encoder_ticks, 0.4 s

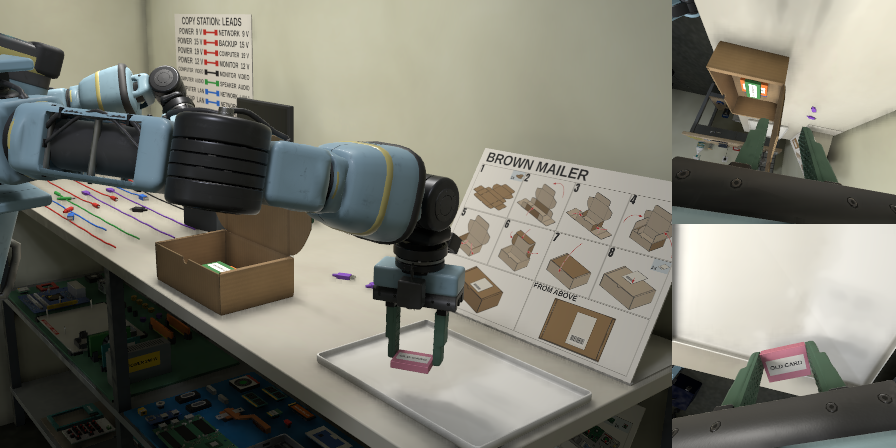R joints 111 71 -108 79 -86 74 -22, 475 -545 64, 0 1 -100, 50 -87 -1, 51. L joints 92 46 -65 83 114 -74 -57, 558 178 198, 2 -71 -71, 100 1 1, 37. Torso joints 467. Base. Camera -192 -1213 495, 60 76 -26, 79 -62 1
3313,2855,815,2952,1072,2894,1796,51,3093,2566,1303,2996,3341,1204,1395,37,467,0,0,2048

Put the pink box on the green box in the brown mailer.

3361,2852,855,3064,1055,2979,1841,45,3093,2566,1304,2996,3341,1204,1395,37,467,0,0,2048
